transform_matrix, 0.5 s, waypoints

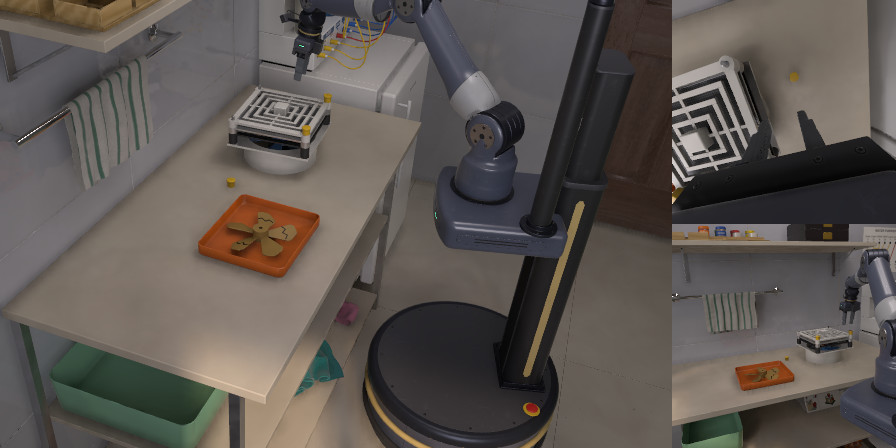R 571 -370 186, 15 -2 -99, -20 -98 -1, 40. Base. Camera 402 1614 1087, 1 -81 -58, -100 -6 7
matrix: 0.968 -0.200 0.150 0.571 -0.199 -0.980 -0.018 -0.370 0.150 -0.013 -0.989 0.186; gripper: 0.040
base: 0.000 0.000 0.000

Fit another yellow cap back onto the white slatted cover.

matrix: 0.943 -0.202 0.266 0.618 -0.197 -0.979 -0.046 -0.414 0.270 -0.009 -0.963 0.094
